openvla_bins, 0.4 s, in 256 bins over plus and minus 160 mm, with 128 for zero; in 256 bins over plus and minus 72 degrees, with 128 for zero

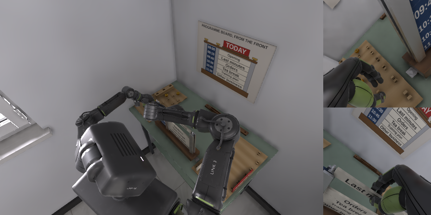R 83 62 890, 27 58 77, 77 -61 20, 2, tips 15 38 124, 24 54 125, 6 55 126, -10 43 55, -22 42 51. L -79 6 1197, 12 67 73, -90 39 -20, 16, tips 15 -31 124, 23 -62 126, 6 -62 126, -10 -40 66, -21 -39 59. Base. Camera 939, -12 -67 -73

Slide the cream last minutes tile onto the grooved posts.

131 131 135 123 123 133 0 128 128 128 128 128 128 128 128 128 128 128 128 128 128 128 128 128 128 128 128 128 45 128 128 128 128 128 128 128 128 128 128 128 128 128 128 128 128 128 128
